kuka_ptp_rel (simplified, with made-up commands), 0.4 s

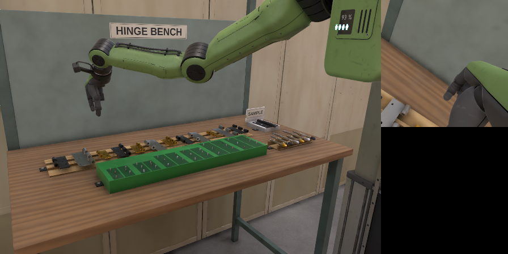R joints 41 42 51 -76 52, 544 -632 179, -2 -2 -100, 23 -97 1, 34, tips 15 13 124, 15 81 125, 6 43 74, -10 40 66. Torso joints 844. Base. Camera 550 419 431, -30 -91 -29, -95 31 2

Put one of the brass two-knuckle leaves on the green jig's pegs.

PTP_REL {A1 -0.17, A2 -0.01, A3 0.27, A4 -0.15, A5 0.10}
SET_torso({t1 -38.1})
